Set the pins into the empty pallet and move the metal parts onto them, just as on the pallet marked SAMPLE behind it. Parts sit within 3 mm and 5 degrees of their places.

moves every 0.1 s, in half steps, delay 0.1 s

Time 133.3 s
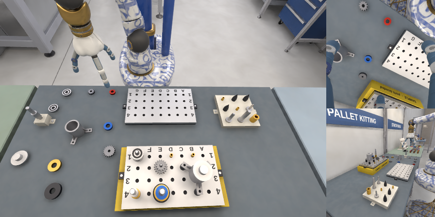C558 R444608363500600499600500502142t500418647i571541647m429541647e454543444

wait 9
R502500498
R515504491t500506500i495497500m505497500
R535508484t500512500i490494500m510494500
R561514474t500511500i490494500m510494500
R580518467t500509499i491495499m509495499
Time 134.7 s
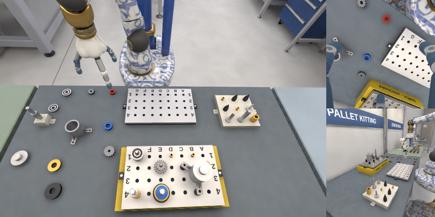C558 R447608361500600499600500502135t500424647i565538647m435538647e455542443

R594520464t500506500i491495500m509495500
R598522468t500505500i490495500m510495500
R601522476t500506500i490494500m510494500
R603522482t500507500i490494500m510494500
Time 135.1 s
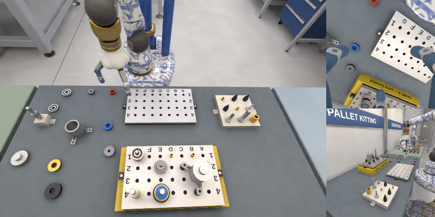C558 R467613354500600500600500502110t500434647i554531647m446531647e462540435

R605522488500502498500t500508500i490494500m510494500
R606522492t500508500i490494500m510494500
R606522498t500508500i490494500m510494500
R604522502t500508500i490494500m510494500
